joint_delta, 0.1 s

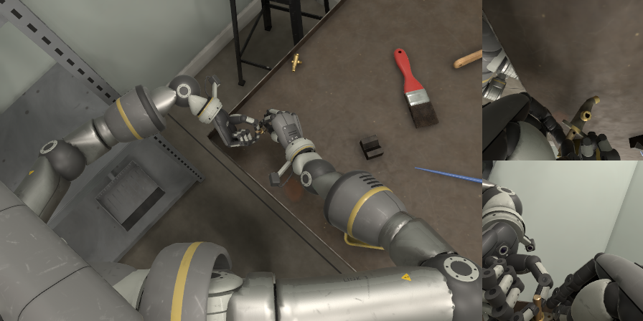R joints 41 85 -52 123 107 20 -17, 583 -253 84, 46 51 -73, 81 10 58, 0, tips 10 37 104, 20 43 106, 5 46 106, -8 34 56, -18 33 49. L joints 89 3 -79 69 118 -65 143, 560 -241 87, -22 -98 1, 55 -12 83, 0, tips 19 -34 90, 16 -45 91, 5 -38 53, -8 -36 47, -19 -35 43. Torso joints 149. Camera 240 -333 875, 30 17 -94, -1 -98 -18

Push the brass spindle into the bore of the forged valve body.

R499501499502500500500501t504512495i497492497m499492496r500500499l501500499 L501496500494500499497501t501483487i503516490m500500500r500500500l500500500
